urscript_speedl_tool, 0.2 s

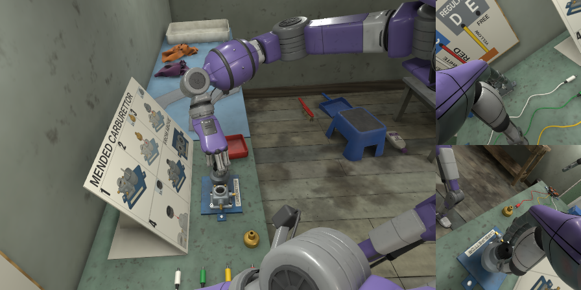R -28 523 530, 0 100 1, 33 1 -94, 34, tips 15 22 124, 23 72 126, 6 71 126, -10 40 65. L -40 423 110, 0 100 0, 100 0 2, 96, tips 15 12 123, 21 -106 124, 4 -106 125, -13 -107 122. Camera 623, -4 65 76, 100 6 0

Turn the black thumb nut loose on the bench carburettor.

speedl(in_tool([-0.002, -0.002, -0.003, 0.00, 0.01, 1.97]), a=5) # right
rq_move(164) # right
set_thumb([0.000, 0.000, 0.000]) # right
set_index([0.000, 0.000, 0.000]) # right
set_middle([0.000, 0.000, 0.000]) # right
set_ring([0.000, 0.000, 0.000]) # right
speedl(in_tool([0.000, 0.000, 0.000, 0.00, 0.00, 0.00]), a=5) # left
rq_move(0) # left
set_thumb([0.000, 0.000, 0.000]) # left
set_index([0.000, 0.000, 0.000]) # left
set_middle([0.000, 0.000, 0.000]) # left
set_ring([0.000, 0.000, 0.000]) # left
